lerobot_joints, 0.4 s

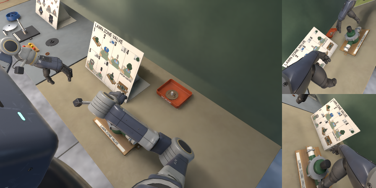R joints -6 49 -62 102 14 -101 56, 407 105 160, 0 0 -100, 95 31 0, 96, tips 14 -15 121, 21 109 122, 4 110 124, -13 111 120, -28 104 102. L joints 83 66 -61 90 93 -92 -47, 429 395 218, 0 0 -100, -65 76 0, 60, tips 15 -9 124, 23 -84 125, 7 -84 126, -10 -40 66, -21 -39 60. Torso joints 645. Base. Camera 57 -209 831, 56 28 -78, 41 -91 -4
{"right_j1.pos": -6.5, "right_j2.pos": 48.7, "right_j3.pos": -61.6, "right_j4.pos": 102.0, "right_j5.pos": 13.9, "right_j6.pos": -101.0, "right_j7.pos": 56.2, "right_grip.pos": 100, "right_thumb_x.pos": 14.5, "right_thumb_y.pos": -15.0, "right_thumb_z.pos": 121.3, "right_index_x.pos": 21.4, "right_index_y.pos": 109.5, "right_index_z.pos": 122.5, "right_middle_x.pos": 3.9, "right_middle_y.pos": 109.7, "right_middle_z.pos": 123.6, "right_ring_x.pos": -12.8, "right_ring_y.pos": 111.0, "right_ring_z.pos": 119.5, "right_little_x.pos": -28.0, "right_little_y.pos": 104.4, "right_little_z.pos": 102.2, "left_j1.pos": 82.9, "left_j2.pos": 66.5, "left_j3.pos": -61.2, "left_j4.pos": 90.0, "left_j5.pos": 92.6, "left_j6.pos": -91.9, "left_j7.pos": -47.1, "left_grip.pos": 62, "left_thumb_x.pos": 14.8, "left_thumb_y.pos": -9.0, "left_thumb_z.pos": 124.2, "left_index_x.pos": 23.4, "left_index_y.pos": -83.7, "left_index_z.pos": 125.2, "left_middle_x.pos": 6.6, "left_middle_y.pos": -84.1, "left_middle_z.pos": 125.5, "left_ring_x.pos": -9.8, "left_ring_y.pos": -40.3, "left_ring_z.pos": 66.3, "left_little_x.pos": -21.1, "left_little_y.pos": -38.9, "left_little_z.pos": 59.7, "t1.pos": 645.1, "forward.pos": 0.0, "left.pos": 0.0, "turn_left.pos": 0.0}

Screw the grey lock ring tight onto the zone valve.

{"right_j1.pos": -3.5, "right_j2.pos": 56.2, "right_j3.pos": -54.0, "right_j4.pos": 107.9, "right_j5.pos": 22.3, "right_j6.pos": -111.1, "right_j7.pos": 51.9, "right_grip.pos": 100, "right_thumb_x.pos": 14.7, "right_thumb_y.pos": -15.7, "right_thumb_z.pos": 120.9, "right_index_x.pos": 21.3, "right_index_y.pos": 110.0, "right_index_z.pos": 122.2, "right_middle_x.pos": 4.0, "right_middle_y.pos": 110.3, "right_middle_z.pos": 123.4, "right_ring_x.pos": -12.7, "right_ring_y.pos": 111.0, "right_ring_z.pos": 119.6, "right_little_x.pos": -28.0, "right_little_y.pos": 108.5, "right_little_z.pos": 99.2, "left_j1.pos": 82.8, "left_j2.pos": 66.6, "left_j3.pos": -61.2, "left_j4.pos": 90.2, "left_j5.pos": 92.7, "left_j6.pos": -92.0, "left_j7.pos": -46.9, "left_grip.pos": 63, "left_thumb_x.pos": 15.2, "left_thumb_y.pos": -8.3, "left_thumb_z.pos": 124.5, "left_index_x.pos": 23.4, "left_index_y.pos": -83.9, "left_index_z.pos": 125.2, "left_middle_x.pos": 6.6, "left_middle_y.pos": -84.1, "left_middle_z.pos": 125.6, "left_ring_x.pos": -9.8, "left_ring_y.pos": -39.7, "left_ring_z.pos": 65.6, "left_little_x.pos": -20.9, "left_little_y.pos": -38.9, "left_little_z.pos": 59.6, "t1.pos": 643.9, "forward.pos": 0.1, "left.pos": 0.0, "turn_left.pos": 0.0}
